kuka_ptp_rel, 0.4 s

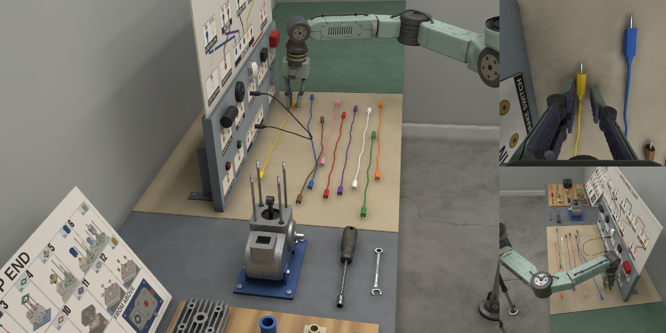R joints 56 90 -85 77 87 -90 111, 826 -187 21, 9 0 -100, -100 1 -9, 20. Torso joints 613. Base. Camera 513 1501 812, 24 -82 -52, -97 -23 -8

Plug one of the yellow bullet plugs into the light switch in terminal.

PTP_REL {A1 -0.03, A2 -0.05, A3 0.02, A4 -0.04, A5 0.02, A6 -0.04, A7 -0.03}
GRIP(0.0)
